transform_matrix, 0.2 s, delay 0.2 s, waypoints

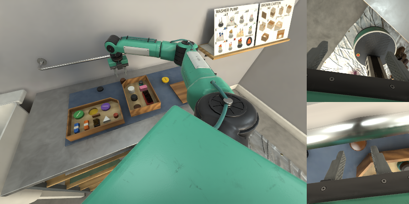R 673 -417 93, 12 -7 -99, -47 -88 0, 49. L 447 306 345, 0 0 -100, 0 -100 0, 110. Base. Head -50 50. Camera 91 -69 566, 42 -48 -77, -76 -64 -1
right matrix: 0.876 -0.467 0.122 0.673 -0.462 -0.884 -0.067 -0.417 0.139 0.003 -0.990 0.093; gripper: 0.049
left matrix: 1.000 0.001 0.002 0.447 0.001 -1.000 0.002 0.306 0.002 -0.002 -1.000 0.345; gripper: 0.110
base: 0.000 0.000 0.000
head: -0.870 0.875

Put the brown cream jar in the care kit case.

right matrix: 0.876 -0.467 0.122 0.674 -0.462 -0.884 -0.067 -0.417 0.139 0.003 -0.990 0.083; gripper: 0.058
left matrix: 1.000 0.001 0.001 0.446 0.001 -1.000 0.000 0.306 0.001 0.000 -1.000 0.344
base: 0.000 0.000 -0.001
head: -0.861 0.874
